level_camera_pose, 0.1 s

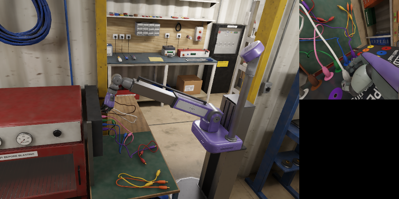R -256 767 1344, -63 71 31, 28 58 -76, 33, tips 15 23 122, 24 71 123, 6 71 123, -8 30 73, -19 31 66. Base. Camera 1157, 3 45 89, 100 -8 0
R436692586437571531528558424033t500500500i500500500m500500500r500500500l500500500 B500500500

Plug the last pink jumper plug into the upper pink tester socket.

R441688587438572533523556421027t500504500i500497500m500495500r500502505l501502504
